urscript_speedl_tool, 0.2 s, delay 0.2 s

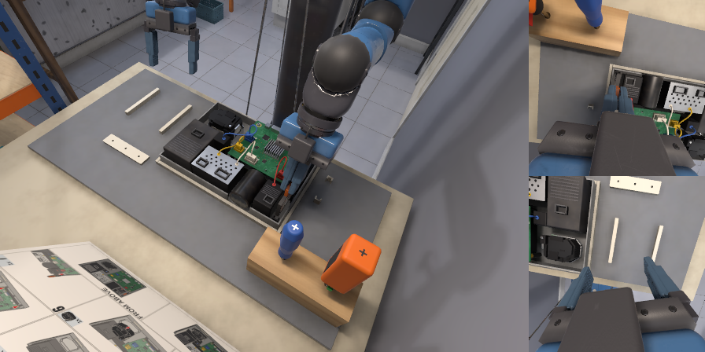R -181 418 598, -7 94 -33, -98 0 19, 86. L 88 433 282, -17 94 -29, -86 0 52, 6. Camera 564, 7 82 56, 100 -9 0

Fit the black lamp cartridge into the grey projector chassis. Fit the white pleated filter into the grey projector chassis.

speedl(in_tool([0.000, 0.000, 0.000, 0.00, 0.00, 0.00]), a=5) # right
rq_move(21) # right
speedl(in_tool([-0.010, 0.000, 0.024, 0.00, 0.00, 0.00]), a=5) # left
rq_move(255) # left
